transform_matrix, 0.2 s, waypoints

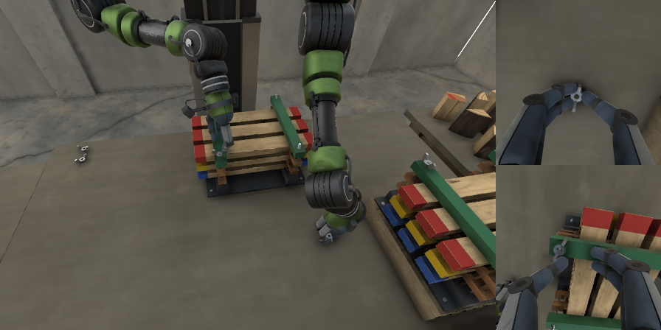R 292 -53 182, 0 0 -100, -97 -25 0, 34, tips 0 -24 145, 12 27 146, -12 27 147. L 527 204 17, 0 0 -100, 1 100 0, 7, tips 0 13 145, 12 -11 147, -12 -12 147. Base. Camera 770 -85 629, -64 14 -75, 19 98 3
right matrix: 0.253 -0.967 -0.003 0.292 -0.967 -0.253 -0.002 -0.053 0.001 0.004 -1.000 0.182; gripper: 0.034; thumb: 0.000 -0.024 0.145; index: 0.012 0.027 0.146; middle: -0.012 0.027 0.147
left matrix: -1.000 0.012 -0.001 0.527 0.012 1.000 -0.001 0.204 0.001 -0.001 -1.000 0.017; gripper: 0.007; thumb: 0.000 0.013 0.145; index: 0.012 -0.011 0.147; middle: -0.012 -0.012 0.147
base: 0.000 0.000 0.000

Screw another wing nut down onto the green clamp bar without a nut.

right matrix: 0.256 -0.967 -0.004 0.313 -0.967 -0.256 -0.002 -0.069 0.001 0.005 -1.000 0.181; gripper: 0.037; thumb: 0.000 -0.028 0.146; index: 0.012 0.026 0.146
left matrix: -1.000 0.012 -0.001 0.527 0.012 1.000 -0.001 0.205 0.001 -0.001 -1.000 0.016; gripper: 0.000; thumb: 0.000 0.003 0.142; index: 0.012 -0.002 0.144; middle: -0.012 -0.004 0.144
